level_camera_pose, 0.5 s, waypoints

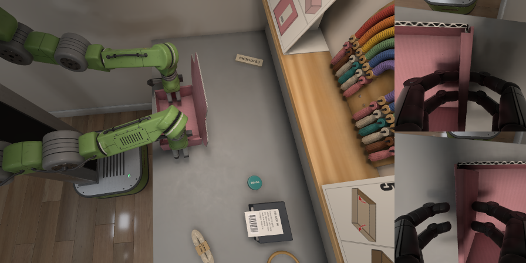R -86 761 229, 0 100 4, -17 -4 98, 33, tips 18 -23 130, 18 26 132, -18 25 131, -18 -23 130. L -122 778 462, 0 100 0, -17 0 99, 5, tips 18 13 130, 18 -8 128, -18 -8 128, -18 13 130. Base. Camera 799, -2 94 35, 100 2 0
R479690307500600504483496598033t500500500i500500500m500500500r500500500 L470694366500600500483500599005t500500500i500500500m500500500r500500500 B500500500

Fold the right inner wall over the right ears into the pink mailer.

R479690307500600500483500599022t500504499i500493497m500493498r500507498 L470695366500600499483501599000t500488493i500517488m500517488r500479486 B499500500
